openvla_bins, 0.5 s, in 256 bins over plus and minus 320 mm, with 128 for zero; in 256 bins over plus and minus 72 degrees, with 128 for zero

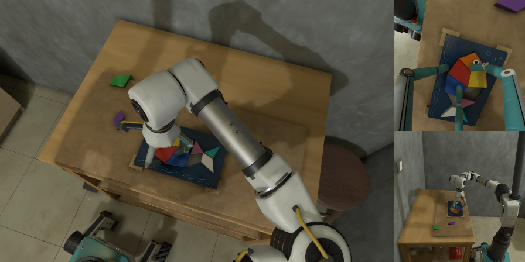R -87 58 723, -6 39 92, 51 -78 36, 54, tips 0 -33 199, 29 16 200, -29 17 199. Base. Camera 734, 3 -40 -92

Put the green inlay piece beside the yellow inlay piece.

111 100 131 124 154 189 79 128 127 128 128 128 128 128 128 128 128 128 128
